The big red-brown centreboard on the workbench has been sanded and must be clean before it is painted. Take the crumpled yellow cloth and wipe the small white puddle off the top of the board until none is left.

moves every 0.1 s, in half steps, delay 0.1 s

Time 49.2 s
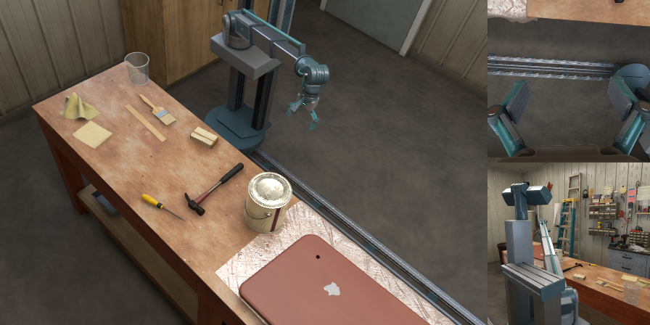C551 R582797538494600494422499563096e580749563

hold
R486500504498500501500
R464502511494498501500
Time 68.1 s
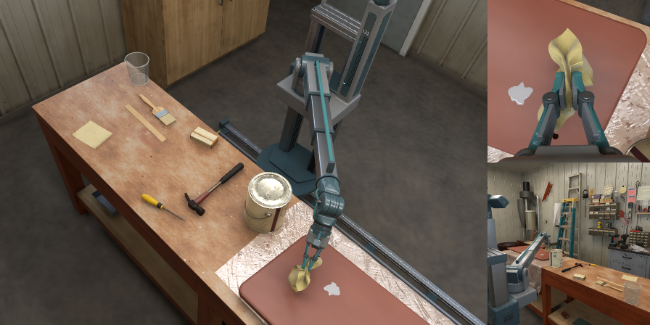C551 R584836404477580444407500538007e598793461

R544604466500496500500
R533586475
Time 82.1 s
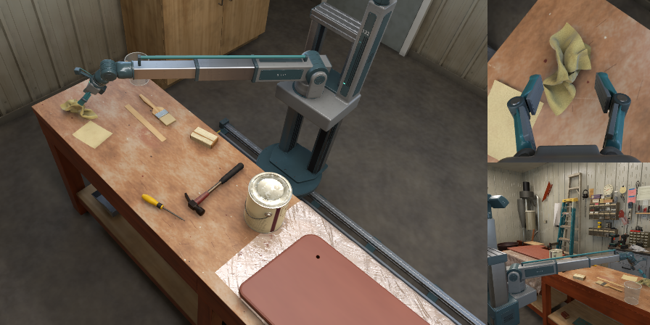C551 R348855617438578506510500599068e408812618

R527418497
R519436499
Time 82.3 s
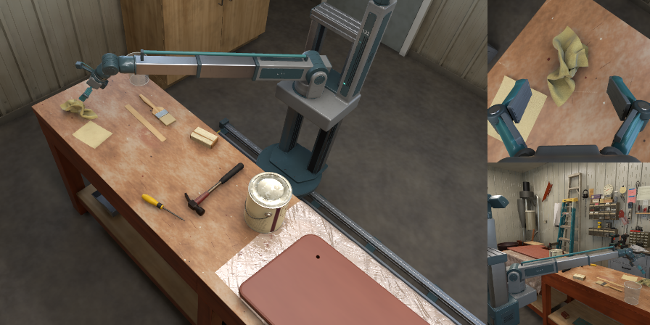C551 R351846616438578506510500599094e411805618

R511462500
hold
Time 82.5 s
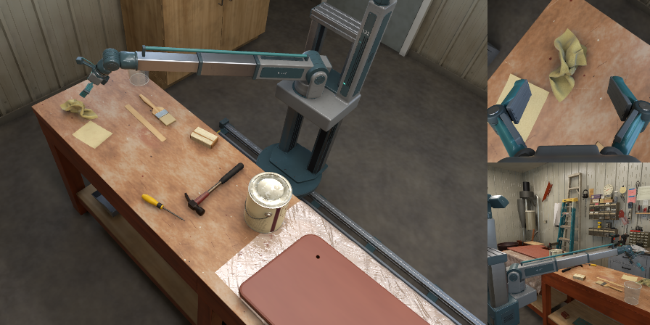C551 R354839616438578506510500599095e413799618

hold
R500500500
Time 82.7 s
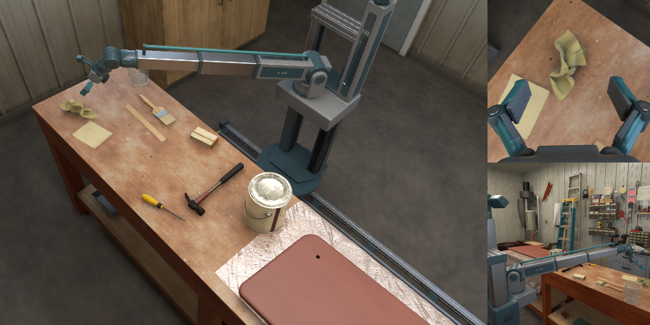C551 R354838616438578506510500599095e413797618

hold
hold
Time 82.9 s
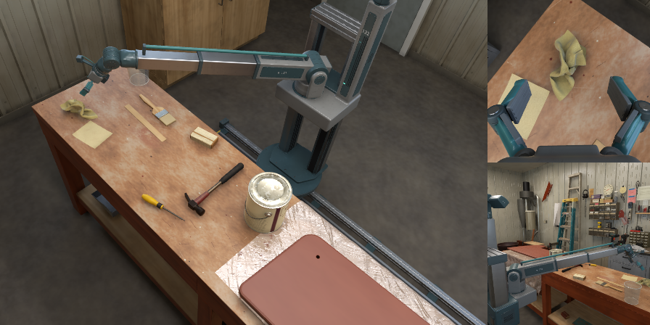C551 R354838616438578506510500599095e413797618

hold
hold
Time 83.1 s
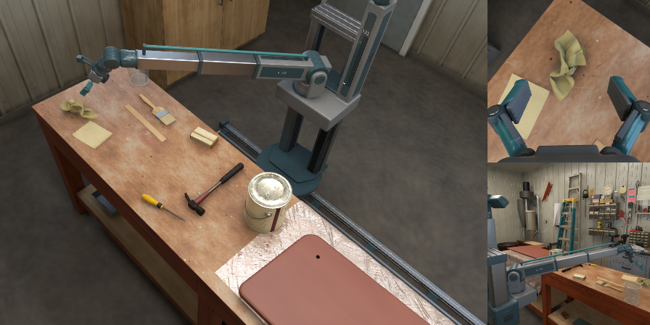C551 R354838616438578506510500599095e413797618

hold
hold
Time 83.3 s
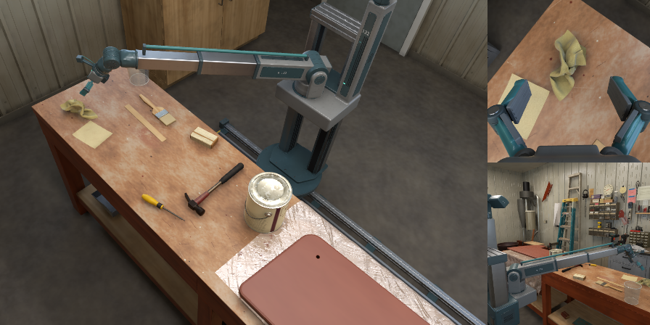C551 R354838616438578506510500599095e413797618

hold
hold
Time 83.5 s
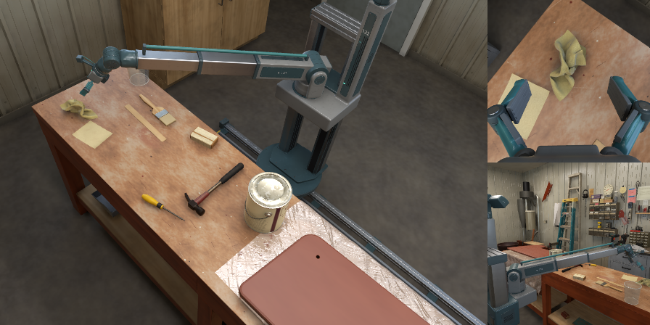C551 R354838616438578506510500599095e413797618

hold
hold
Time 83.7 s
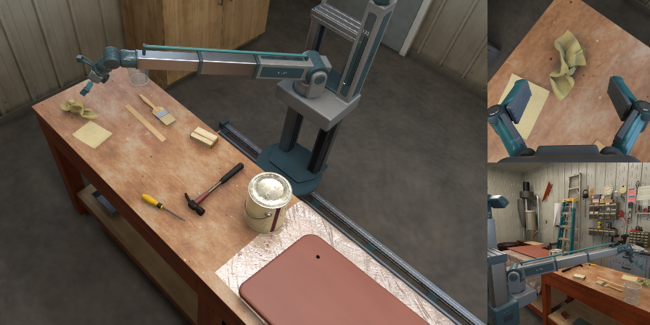C551 R354838616438578506510500599095e413797618

hold
hold
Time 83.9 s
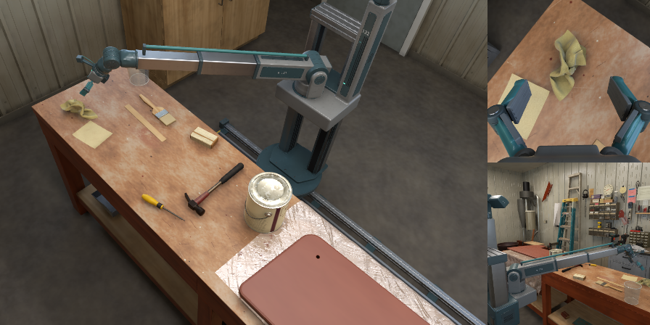C551 R354838616438578506510500599095e413797618

hold
hold
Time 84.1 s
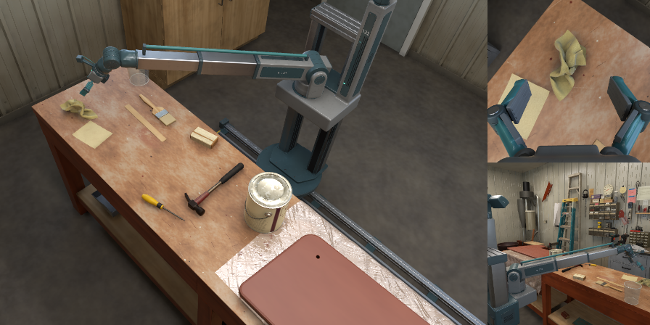C551 R354838616438578506510500599095e413797618

done
